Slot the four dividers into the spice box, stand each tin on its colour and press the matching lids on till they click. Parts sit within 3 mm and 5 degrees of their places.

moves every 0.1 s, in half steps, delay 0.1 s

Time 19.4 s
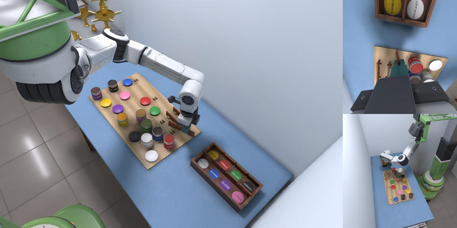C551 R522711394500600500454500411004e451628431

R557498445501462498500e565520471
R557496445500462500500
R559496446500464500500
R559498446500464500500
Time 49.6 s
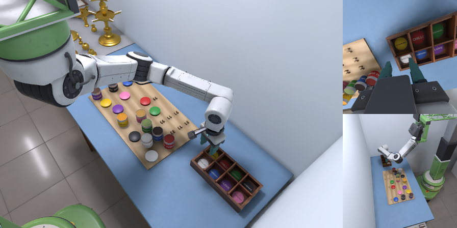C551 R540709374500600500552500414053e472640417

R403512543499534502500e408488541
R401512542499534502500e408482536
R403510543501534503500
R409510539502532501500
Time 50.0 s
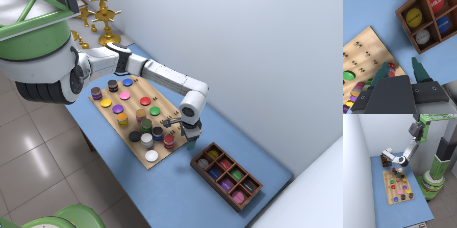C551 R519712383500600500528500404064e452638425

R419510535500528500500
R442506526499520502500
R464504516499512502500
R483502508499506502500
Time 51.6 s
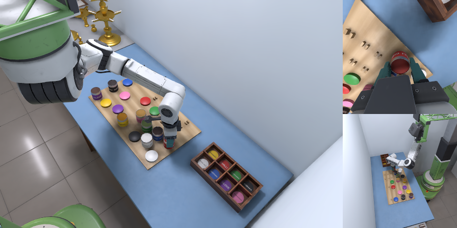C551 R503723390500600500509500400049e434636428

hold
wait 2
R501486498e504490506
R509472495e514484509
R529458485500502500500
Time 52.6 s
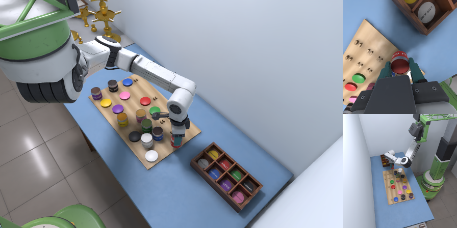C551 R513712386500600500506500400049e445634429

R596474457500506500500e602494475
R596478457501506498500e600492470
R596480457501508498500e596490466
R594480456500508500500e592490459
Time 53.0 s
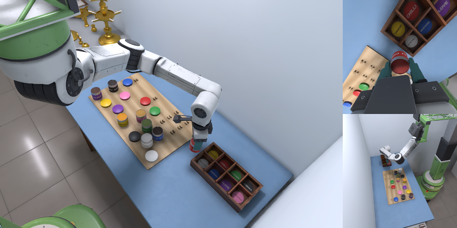C551 R533707377500600500501500400049e467633424

R596480457500508500500e588488455
R590486459501506498500e580488452
R579490464501506498500e568488455
R557498474e547494465
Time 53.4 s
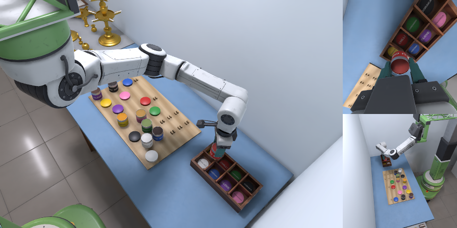C551 R551703368499600500496500400049e487631414

R534504485499502497500e528498478
R514504493e509500491
R504500500500502500500
R500498500
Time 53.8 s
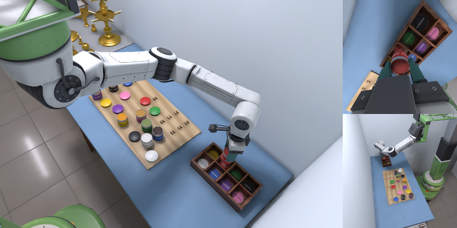C551 R562704364500600500494500400049e494630408

R498498499500500500500
hold
hold
R500516500
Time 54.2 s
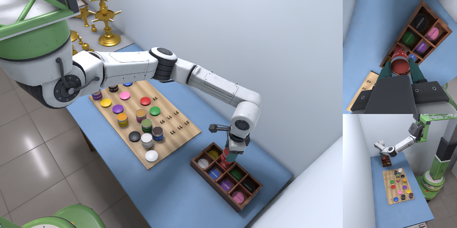C551 R562703363500600500493500400049e494630408

R500530500
R500542500
R500544500
R497546501
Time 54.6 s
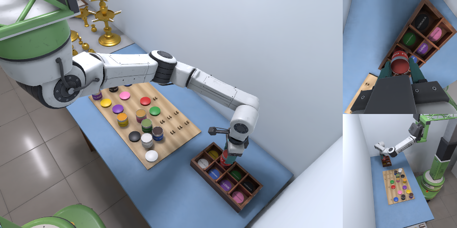C551 R562709363500600500493500400049e493633407

R498544499
R500530500
R500516500500500500516
R500504500
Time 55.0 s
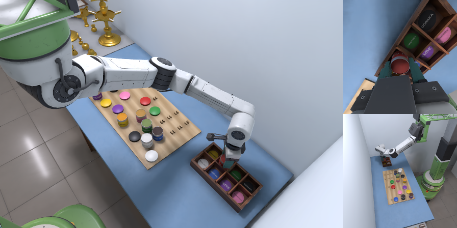C551 R562718363500600500493500400049e493637404

hold
R500500500
hold
hold
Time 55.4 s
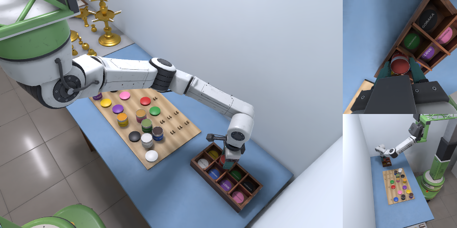C551 R562719364500600500493500400057e493637404

hold
hold
R500486500
R500470500e503482512
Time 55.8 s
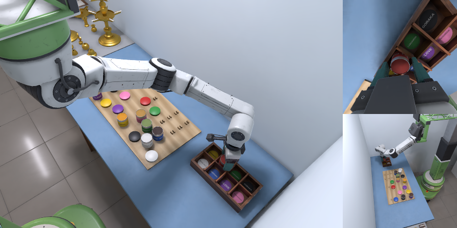C551 R562719363500600500493500400065e493637404

R499442502e503470521
R491426505e497466530
R462438520e471476544
R430468536500498500500e441492554
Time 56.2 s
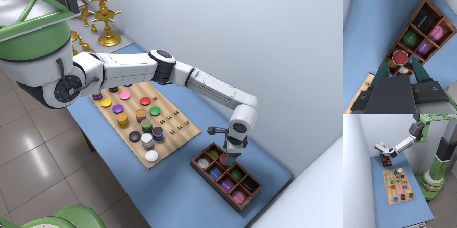C551 R560706364500600500493500400065e493632408

R412494545e420504557
R406508549500498500500e411508553
R404516550499498502500e407508547
R404516550499498502500e405506542
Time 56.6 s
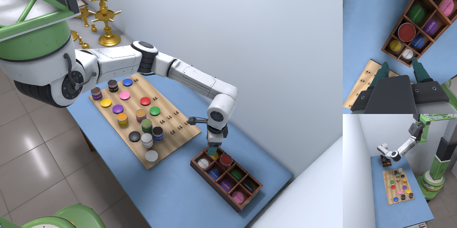C551 R542705374501600500495500400065e477632420

R404516548e402502538
R404514550500498500500e401498533
R404514550
R404514550501498503500
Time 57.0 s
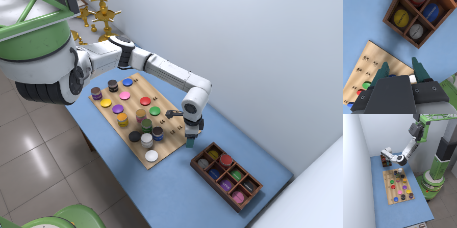C551 R521709385501600500496500400065e456632428

R405514551501496503500
R406514549e399480512
R410514546e404476508
R420512542500498500500e415478502
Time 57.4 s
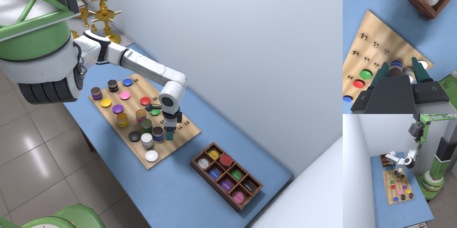C551 R501712395500600500498500400065e433630431

R442508530
R463504518
R483502508
hold
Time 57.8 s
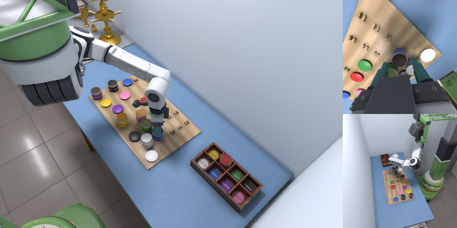C551 R490713401501600500499500400065e419626431

hold
hold
hold
R500514500
R500530500
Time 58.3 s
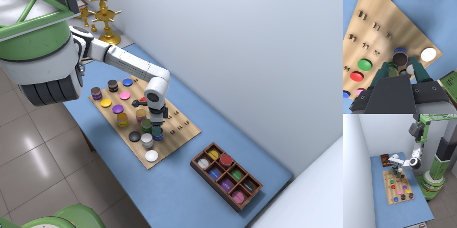C551 R490714401500600500499500400065e418626431

R501538498
R501538498500500500476
R500526500
R500512500
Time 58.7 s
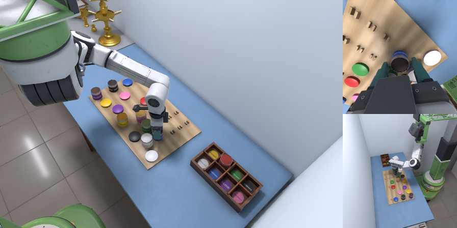C551 R490722401500600500499500400065e419630430

R500504500
hold
hold
hold
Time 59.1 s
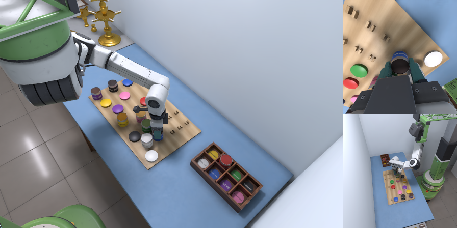C551 R490723401500600500499500400049e419631429

R500486500
R503470499
R517452488
R536446471
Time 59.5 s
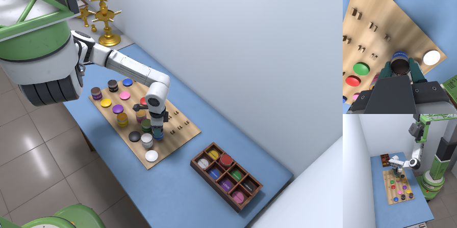C551 R491718401500600500499500400049e419630430

R559458450500502500500
R575474438e595516500
R583484431500502500500e608522491
R585486432500502500500e607522484
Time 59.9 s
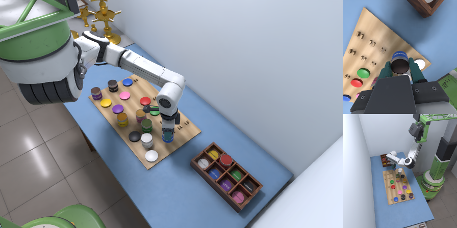C551 R504711390500600500498500400049e432630431

R585486432500502500500e606522477
R585486432500502500500e604518472
R585486432e602514466
R584486434501502498500e600508461
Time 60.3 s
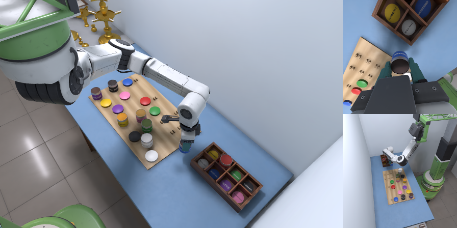C551 R522708375499600500496500400049e455635427

R585486432501504498500e596506455
R585484432e594502451
R578486437498502499500e587498451
R568488444e575494454
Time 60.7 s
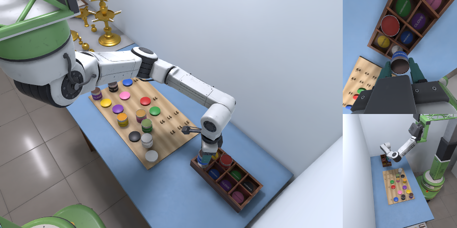C551 R540705361500600500494500400049e477636417

R553490459
R534492474501502498500
R514496489
R504498495
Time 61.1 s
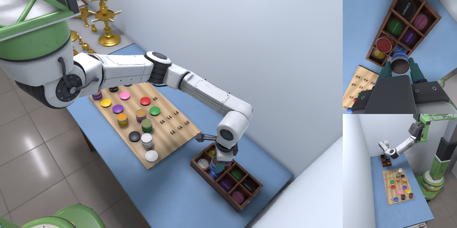C551 R549704354500600500494500400049e489635409

hold
hold
R499514502
R499530502
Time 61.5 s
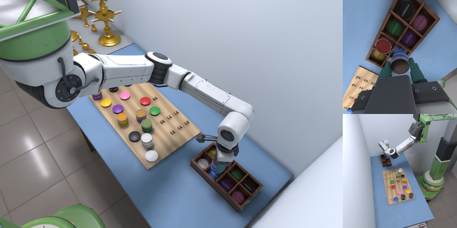C551 R550704353500600500493500400049e490635409

R500542500
R500544500
R498546499
R498544499
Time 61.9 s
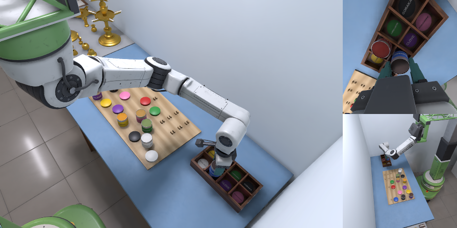C551 R550711353500600500493500400049e488639407

R501530498
R500516500500500500515
R500506500
hold
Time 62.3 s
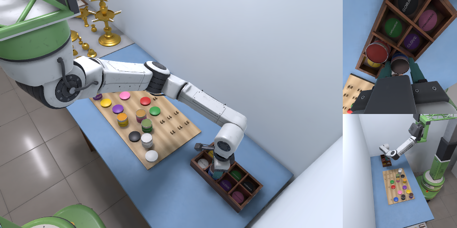C551 R550718353500600500493500400049e488642405

hold
hold
hold
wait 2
R500486500
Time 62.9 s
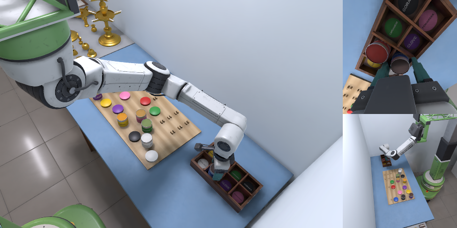C551 R550719353500600500493500400064e488642405

R500468500e506482511
R499442502e507470519
R489426504e501468525
R462440520e472478540
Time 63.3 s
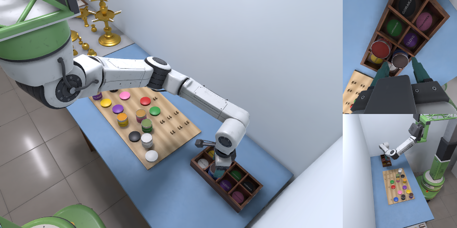C551 R550710353500600500493500400064e488639407

R429468537e440492552
R411494549e417502554
R405508551e407504551
R404516550e403502547
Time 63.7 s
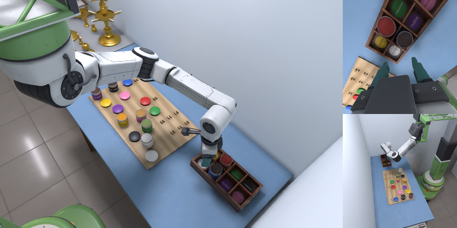C551 R535704361500600500493500400064e478636417

R404516550e401498542
R405514552e398492538
R405514552e398486534
R405516552
